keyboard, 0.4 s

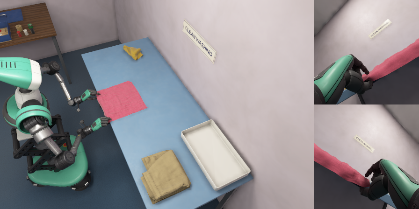R -339 1523 1074, 82 42 39, 38 -91 17, 18, tips 15 24 124, 15 70 125, 7 43 74, -10 40 66, -21 39 59. L -462 1523 1336, 81 44 38, -40 90 -19, 11, tips 15 -27 124, 15 -62 126, 7 -43 70, -10 -41 62, -22 -39 57. Base. Camera 2320, 2 77 63, 100 -2 0

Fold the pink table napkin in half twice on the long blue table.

R> r4 z2 thumb 0 -1 0 index 0 2 -1 L> a1 f2 s1 z3 thumb 0 6 0 index 0 -7 0 middle -1 0 3 ring 0 0 1 little 0 0 2
